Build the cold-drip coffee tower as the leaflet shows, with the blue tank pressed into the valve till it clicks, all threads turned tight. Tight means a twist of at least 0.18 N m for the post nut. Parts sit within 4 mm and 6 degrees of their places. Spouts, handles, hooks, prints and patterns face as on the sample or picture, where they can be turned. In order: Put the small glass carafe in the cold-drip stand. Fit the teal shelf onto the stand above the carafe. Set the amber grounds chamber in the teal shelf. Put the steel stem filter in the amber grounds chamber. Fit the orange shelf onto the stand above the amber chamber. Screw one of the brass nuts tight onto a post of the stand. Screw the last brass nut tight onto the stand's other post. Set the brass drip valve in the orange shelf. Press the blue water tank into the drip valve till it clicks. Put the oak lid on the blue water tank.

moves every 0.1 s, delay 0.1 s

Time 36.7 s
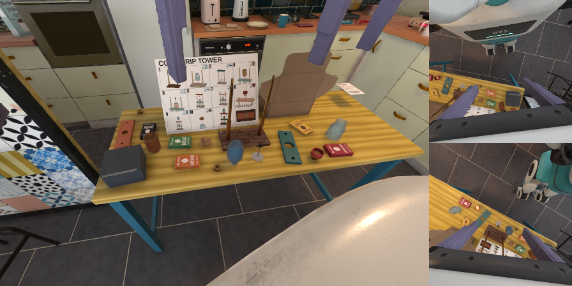C546 R557526327500600500413500450128e608485278 L476517278500600500413500450128e429467222 E470546

hold
L497501499500496500500
L491503496499491499500
L483506492498483498500
L475509489496474497500
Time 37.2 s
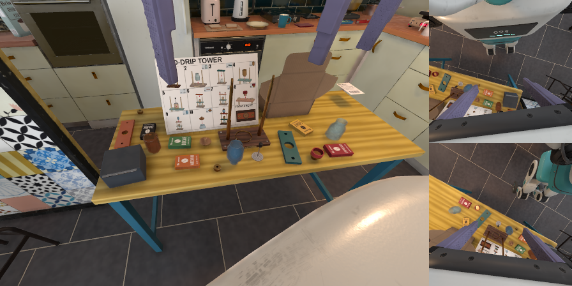C546 R557526327500600500413500450128e608485278 L474518277501600499418500442128e427466220 E470546

L471510487496468496500e479500477
L469511486497466496500e478500472
L468511485497465495500e471506473
L467512486497464494500e465512475
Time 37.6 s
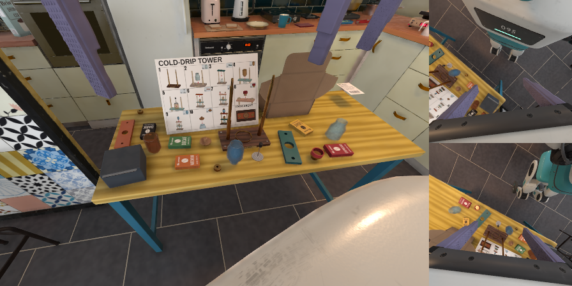C546 R557526327500600500413500450128e608485278 L461523271509600496455501411128e418467211 E470546

L467512487498464494500e462519476
L467511487499465495500e461524475
L468511488500465495500e464526473
L467511489501465495500e468527469
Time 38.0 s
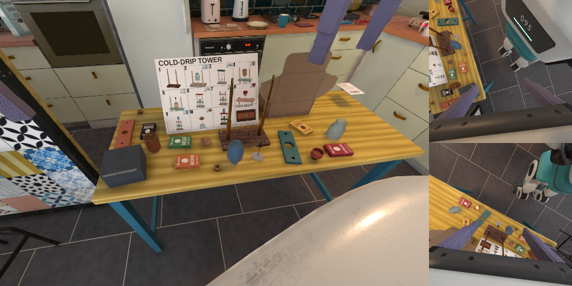C546 R557526327500600500413500450128e608485278 L446528265519598502508500400128e402475200 E470546

L467511489501465495500e471529467
L466511489502464495500e474532467
L465512489503464495500e477535466
L465512489503465496500e481537467
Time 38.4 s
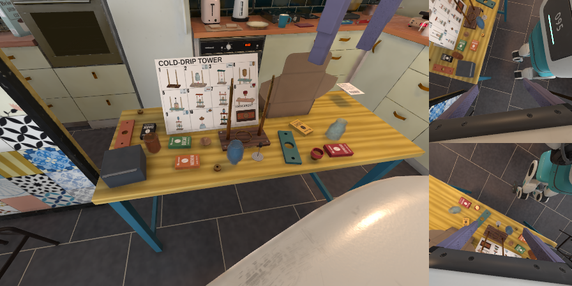C546 R557526327500600500413500450128e608485278 L431533260522596517559500419128e388488185 E470546

L465511489504465497500e485538470
L464511489504464497500e489537471
L463511489505464498500e492536474
L463511489505464499500
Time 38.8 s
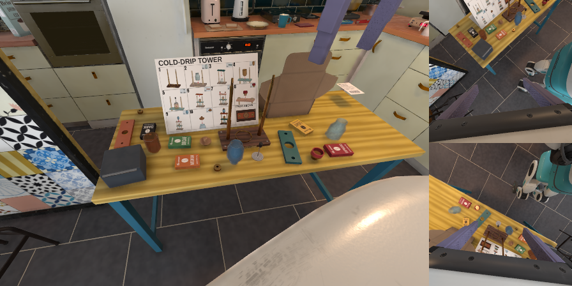C546 R557526327500600500413500450128e608485278 L416538255514593533592500461128e381505171 E470546

L463511489505465499500
L464510489505467500500
L470508490504473500500
L479505493503481500500
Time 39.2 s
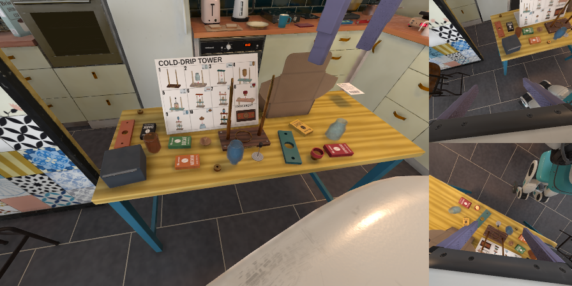C546 R557526327500600500413500450128e608485278 L400543250495590543599500512128e380519161 E470546

L488503496501489501500
L496501499500496501500
hold
hold
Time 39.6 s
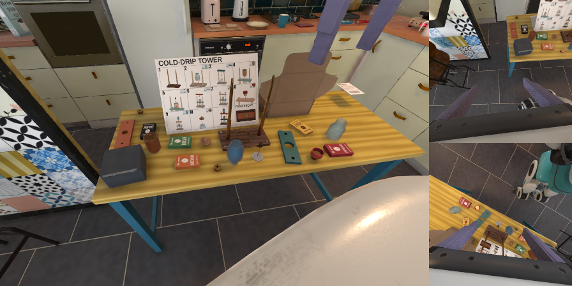C546 R557526327500600500413500450128e608485278 L395544249488589544597500526128e381523159 E470546

hold
R501500500500501500500
R502500500500503500500
R504501500501506501500
R507502500501508502500
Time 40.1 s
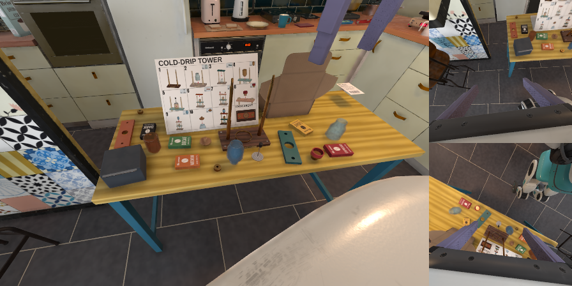C546 R558526327500600500412500452128e608485278 L395544249488589544597500525128e381522159 E470546

R509502500501511502500
R511503500501514502500
R512504499501516503500
R513505499500519504500
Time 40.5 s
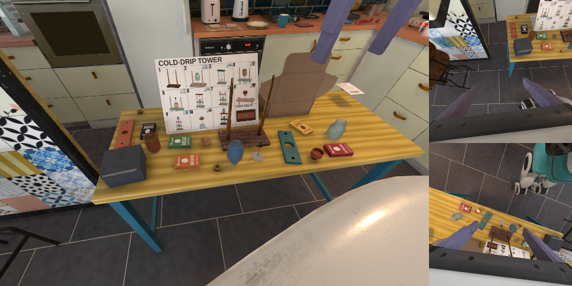C546 R561527327497600502406498467128e612488276 L395544249489589544597500525128e381522159 E470546

R513506499500521504500
R513507499500522504500
R513509499500524505500
R511511499499525506500
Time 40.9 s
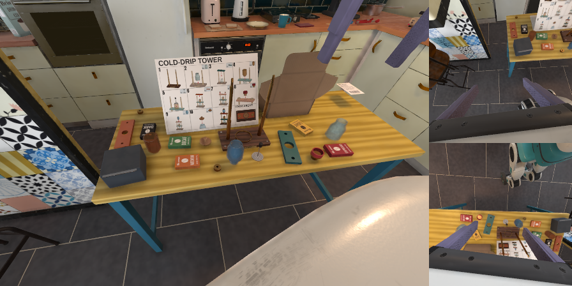C546 R567529326491600504400491498128e618494272 L395544249489589544597500525128e381522159 E470546

R509512500498526507500e513520493
R507514500497527507500e513523496
R505515500496527507500e512524497
R502515500496527508500e511526498
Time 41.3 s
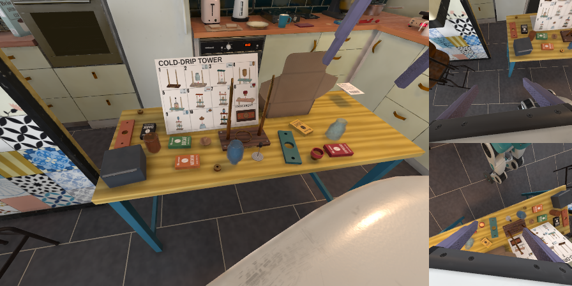C546 R571535326483598507409482537128e624503269 L395544249489589544597500525128e381522159 E470546

R498516501495528508500e509527501
R494516501494527508500e507527505
R490515501494526508500e505526507 L500500500
R487513502493526507500e504526509
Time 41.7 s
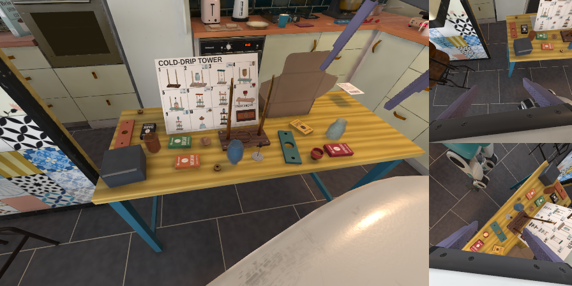C546 R570542326474596509435476572128e628515269 L395544249489589544597500525128e381522159 E470546

R484512502493525507500e501524512
R481511503493524507500e500522512
R479509502493523506500e497519516
R478506502493522506500e496515516
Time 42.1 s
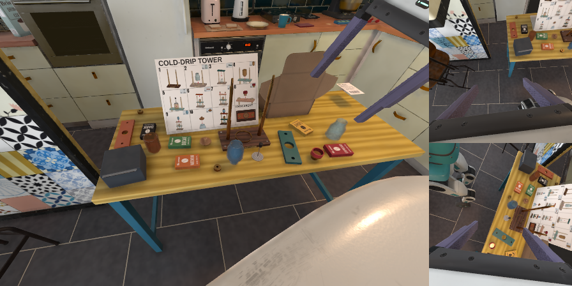C546 R563547327467594511470479593128e629525274 L395544249489589544597500525128e381523159 E470546

R477504502493521505500e496514517
R477503501494521505500e494511519
R477501501495520504500e494508517
R477499500496519504500e493503516
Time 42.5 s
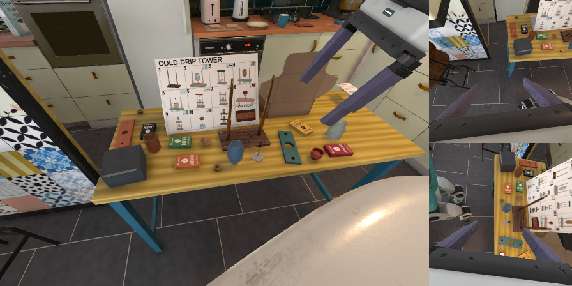C546 R553550328463592513503487599128e626531282 L395544249488589544597500525128e381522159 E470546

R478498500496518503500e493500516
R480496500496518503500e493498515
R482496499497517503500e492497512
R484496499498516503500
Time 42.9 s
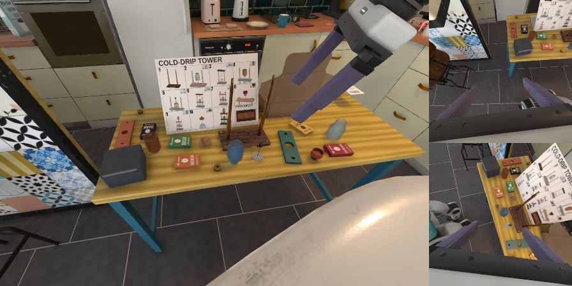C546 R544549328463591518531494595128e623531289 L395544249488589544597500525128e381522159 E470546

R485496499499515503500
R487495500499514502500e493495510
R489495499499513502500e493494508
R491496499500512502500e494494506
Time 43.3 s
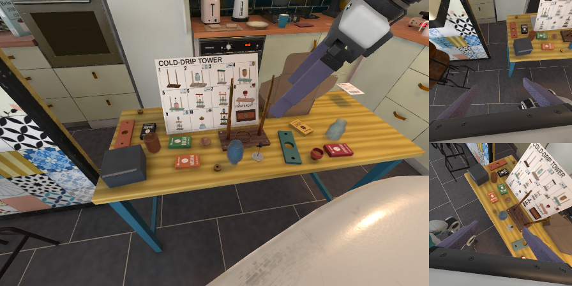C546 R537547328465590524552498585128e619530294 L395544249488589544597500525128e381523159 E470546

R493496499500510502500
R494496500500509502500e495495504
R495497500500507501500e497493501
R496497500500506501500e500491498
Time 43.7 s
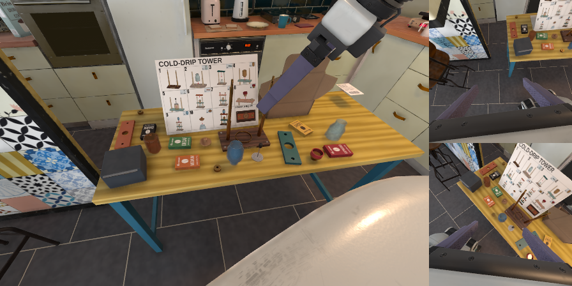C546 R534546328467590529566500575128e617528296 L395545249488589544597500525128e381523159 E470546

R498498500500505501500
R499499499
R500500500500501500500
hold
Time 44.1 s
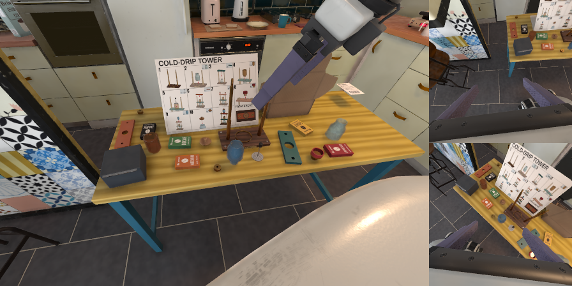C546 R533544327468589532571500571128e617525296 L395544249488589544597500525128e381522159 E470546

R500500500
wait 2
E508500
E532500
E565500
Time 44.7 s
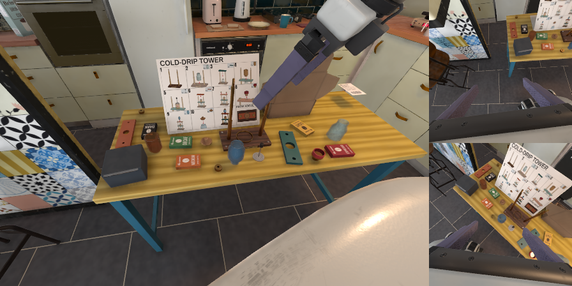C546 R534544327469589533572500569128e618525294 L396544251489589544597500524128e379523161 E471546

E595501
E611501
E608501
E587500
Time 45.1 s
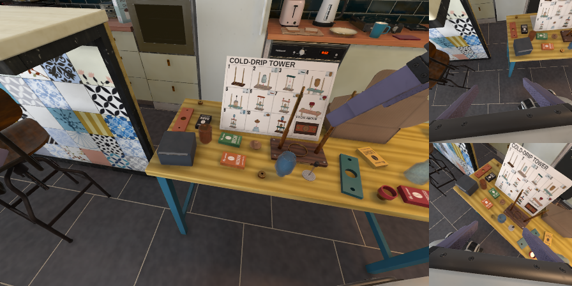C546 R571544306484589542593500536128e636525244 L414544289507589545599500484128e364522213 E494546

E553500
hold
hold
hold
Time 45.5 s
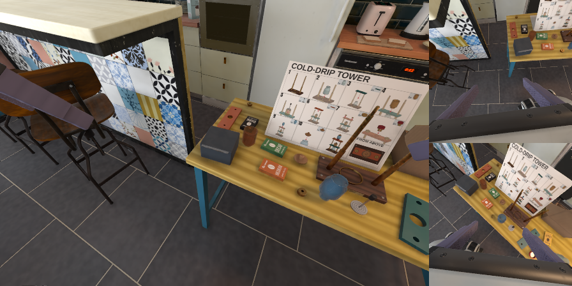C546 R589544287494589545599500513128e637525211 L432544308518589542592500461128e365522245 E508546

hold
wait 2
L499504505502499499500
L498510510504499499500
L495518514500500500500
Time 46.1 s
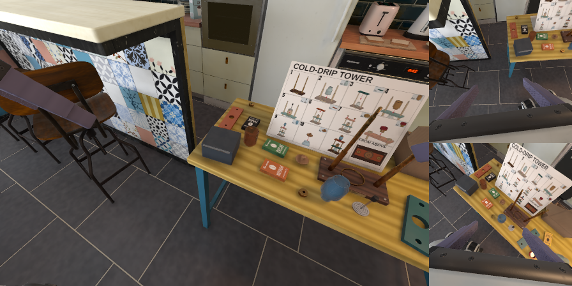C546 R589544286494589545599500512128e637525210 L432545309518588543592500461128e365523246 E508546

L493524515494500502500
L492524511487500505500
L492519504483500508500
L494512500485500507500
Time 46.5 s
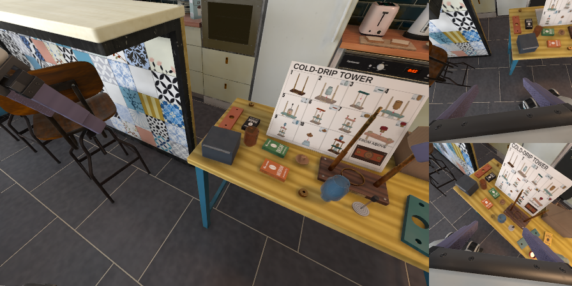C546 R589544286494589545599500512128e637525210 L430554315515592535592500461128e366523248 E508546

L496507499490501504500
L498503499495500502500
L499500499
hold
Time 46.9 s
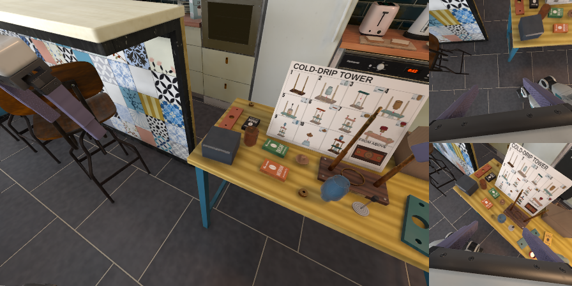C546 R589544286494589545599500512128e637525210 L428558315508598519592500461128e369516254 E508546

hold
hold
B503500494
B508500484
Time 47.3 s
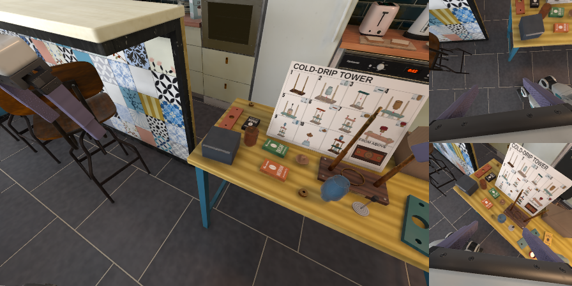C546 R589544286494589545599500512128e637525210 L428557314508598519592500461128e369516254 E508546

B513500472
L501501502 B518499461
R501500500 B523499451
L502500501 B527499443
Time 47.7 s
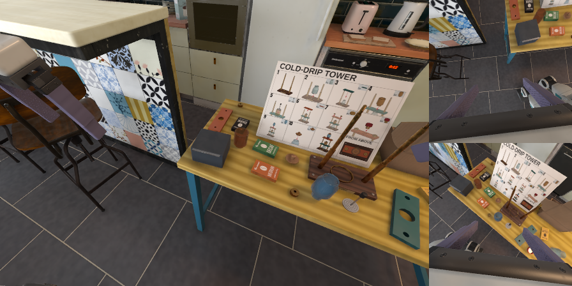C546 R589544286494589545599500512128e637525210 L428557315508598519592500461128e370516254 E508546

L501500501500501500500 B530498435
B533498430
R501501499 L501500500 B535498426
B535497424
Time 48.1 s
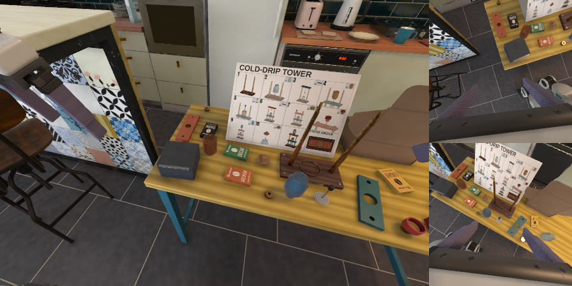C546 R589544286494589545599500512128e637525210 L428557315508598519592500461128e370516254 E508546

B535497423
B535497424
B534498428
B531498433
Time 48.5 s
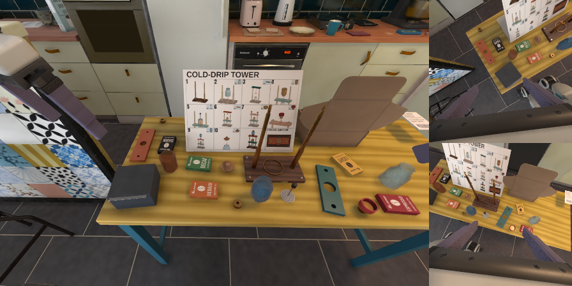C546 R589544286494589545599500512128e637525210 L428557315508598519592500461128e370516255 E508546

L500500499500500500500 B528498439
L500499499 B524499447
R500500500 B520499457
R499499500 L499500499 B515500467
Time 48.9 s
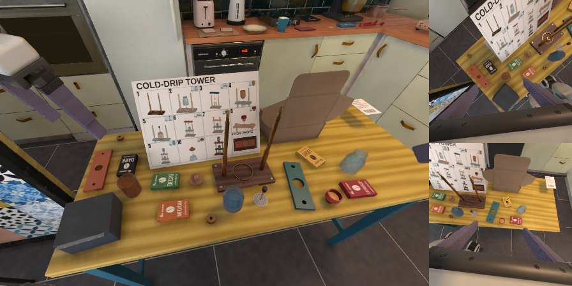C546 R589544286494589545599500512128e636525210 L428557315508598519592500461128e369516254 E508546

R499499500 B510500478
L499500499 B505500490
R499500500 L498499499
hold
